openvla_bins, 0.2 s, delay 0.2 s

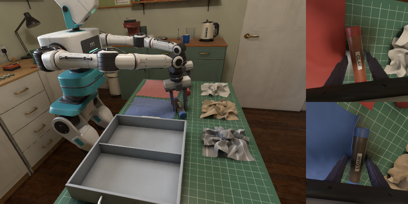R 143 29 911, 15 85 50, 98 -19 1, 55. L 215 -98 1122, 22 84 49, 98 -19 -11, 54. Base. Camera 508, -5 -86 -50

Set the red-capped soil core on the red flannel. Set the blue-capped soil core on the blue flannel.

129 129 128 128 128 128 97 128 128 128 128 128 128 96 128 128 128
